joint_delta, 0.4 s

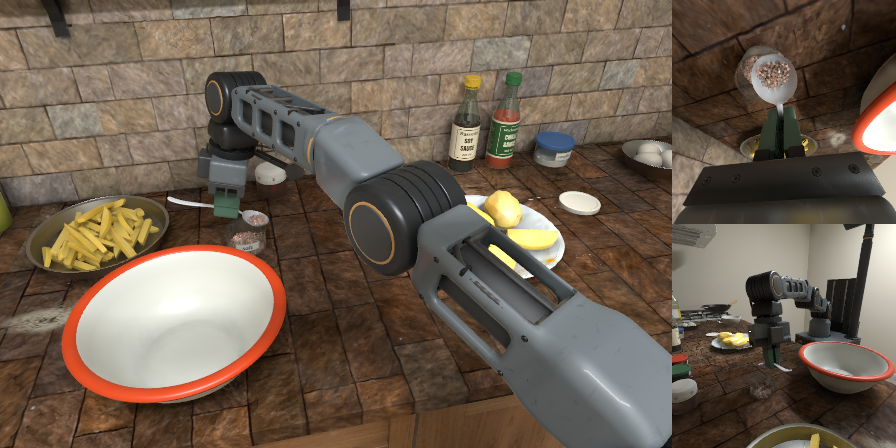R joints -27 68 22 10 83 -56, 637 326 98, 2 21 -98, -99 14 0, 5. Torso joints 502. Camera -62 287 526, 81 -16 -57, -21 -98 -1

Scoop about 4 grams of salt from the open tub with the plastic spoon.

R528526496613420444495
